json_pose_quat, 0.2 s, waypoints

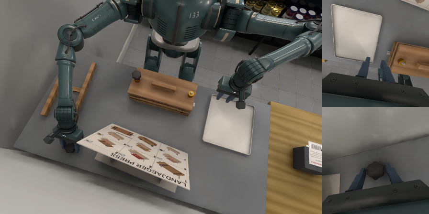R 707 -367 24, 56 -5 -83, -9 -100 0, 56. L 387 258 201, 0 0 -100, -12 -99 0, 30. Base. Camera 729 18 835, -36 -2 -93, -20 98 6
{"right": {"position": [0.707, -0.367, 0.024], "rotation": [0.015, 0.955, -0.042, 0.292], "gripper": 0.056}, "left": {"position": [0.387, 0.258, 0.201], "rotation": [0.001, 0.998, -0.062, -0.001], "gripper": 0.030}, "base": [0.000, 0.000, 0.000]}

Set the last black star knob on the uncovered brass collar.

{"right": {"position": [0.708, -0.367, 0.024], "gripper": 0.016}}
